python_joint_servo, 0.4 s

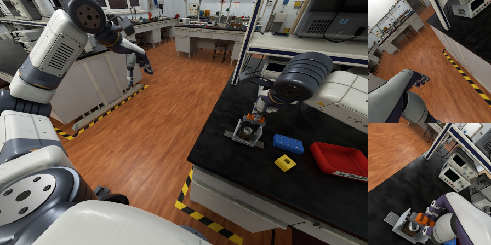R joints 95 29 -77 108 -118 95 -105, 549 -53 145, 0 0 -100, 100 0 0, 12, tips 15 32 124, 23 59 126, 6 59 125, -10 40 59, -21 40 53. L joints 81 77 -40 113 83 -98 31, 467 392 242, 0 0 -100, -100 0 0, 96, tips 15 12 123, 21 -106 124, 4 -106 125, -13 -107 122, -28 -104 102. Torso joints 534. Base. Camera 124 36 449, 64 32 -70, 44 -90 0
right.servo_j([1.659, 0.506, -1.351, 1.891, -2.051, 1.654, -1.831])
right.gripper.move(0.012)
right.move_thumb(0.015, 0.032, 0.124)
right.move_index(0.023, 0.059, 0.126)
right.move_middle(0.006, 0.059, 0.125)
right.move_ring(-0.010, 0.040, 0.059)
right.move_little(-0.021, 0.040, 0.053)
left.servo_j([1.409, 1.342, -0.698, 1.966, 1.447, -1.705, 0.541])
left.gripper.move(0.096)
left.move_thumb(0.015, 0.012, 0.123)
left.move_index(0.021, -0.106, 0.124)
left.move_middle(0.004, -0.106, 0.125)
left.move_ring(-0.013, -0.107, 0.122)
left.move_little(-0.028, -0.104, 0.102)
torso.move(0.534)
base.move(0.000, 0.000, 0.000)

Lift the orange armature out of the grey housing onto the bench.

right.servo_j([1.588, 0.546, -1.401, 2.134, -2.114, 1.701, -1.636])
right.gripper.move(0.000)
right.move_thumb(0.018, 0.058, 0.114)
right.move_index(0.021, 0.044, 0.120)
right.move_middle(0.005, 0.047, 0.120)
right.move_ring(-0.010, 0.042, 0.057)
right.move_little(-0.021, 0.041, 0.052)
left.servo_j([1.408, 1.342, -0.698, 1.966, 1.448, -1.704, 0.540])
